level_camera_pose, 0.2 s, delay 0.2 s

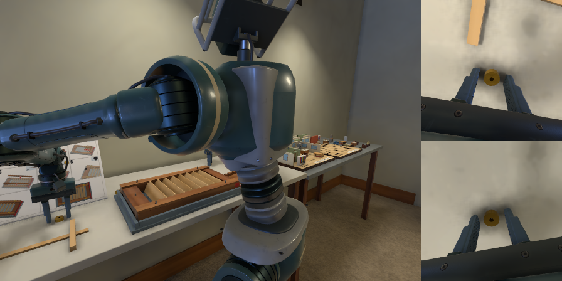R -6 373 1193, 0 100 0, 16 0 99, 41. L -508 373 596, 0 100 0, -81 0 -58, 41. Base. Camera 388, 0 19 98, 100 0 0
R499593548500600500516500599041 L373593399500600500419500442041 B500500500

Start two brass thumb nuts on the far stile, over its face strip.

R499593548500600500516500599001 L373593399500600501419500442001
